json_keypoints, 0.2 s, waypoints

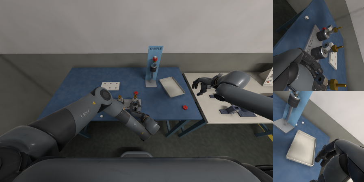R 501 -401 222, 0 1 -100, 100 0 0, 43, tips 16 17 123, 26 77 124, 6 76 124, -13 40 67. L 486 8 90, 100 5 1, 4 -85 53, 23, tips 16 -27 124, 25 -68 125, 6 -67 125, -14 -43 56. Base. Head 0 52. Camera 126 -1 697, 62 0 -79, 0 -100 0
{"right": {"points": [501.3, -402.1, 342.4, 469.8, -401.1, 222.5, 532.5, -401.4, 222.4], "thumb": [16.5, 17.3, 123.4], "index": [26.3, 76.6, 124.3], "middle": [5.6, 76.2, 124.4], "ring": [-13.1, 40.1, 66.7]}, "left": {"points": [366.2, 3.0, 89.6, 486.8, -9.9, 101.8, 485.3, 26.8, 78.7], "thumb": [16.1, -27.5, 123.5], "index": [25.4, -68.2, 124.8], "middle": [5.6, -66.6, 124.6], "ring": [-13.6, -43.1, 56.2]}, "base": [0.0, 0.0, 0.000], "head": [0.000, 0.906]}

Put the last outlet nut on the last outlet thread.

{"right": {"points": [501.6, -401.0, 343.2, 469.7, -400.1, 223.2, 533.4, -399.5, 223.2], "thumb": [16.8, 16.7, 123.6], "index": [26.2, 76.6, 124.2], "ring": [-13.2, 40.1, 66.2]}, "left": {"points": [361.2, 7.5, 90.1, 481.5, -4.1, 111.6, 480.9, 23.8, 68.4], "thumb": [16.1, -21.5, 123.5], "index": [25.4, -73.2, 124.8], "middle": [5.6, -72.6, 124.6], "ring": [-13.6, -42.1, 58.2]}, "base": [0.0, 0.1, -0.001], "head": [-0.007, 0.907]}
